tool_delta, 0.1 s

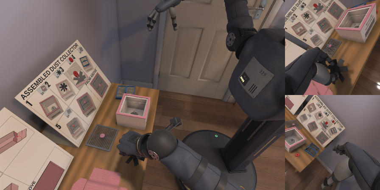R 102 298 752, 0 100 0, -100 0 -9, 96, tips 15 -12 123, 21 106 124, 4 106 125, -13 107 122, -28 104 102. L -12 551 279, -1 100 0, 75 0 -66, 12, tips 15 -27 124, 15 -65 125, 6 -44 72, -10 -40 63, -21 -39 57. Camera 1383, 2 69 72, 100 -3 0

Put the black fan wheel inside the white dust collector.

R500500500 L524479465500500500488t501489497i502512497m500500497r500500498l501499498
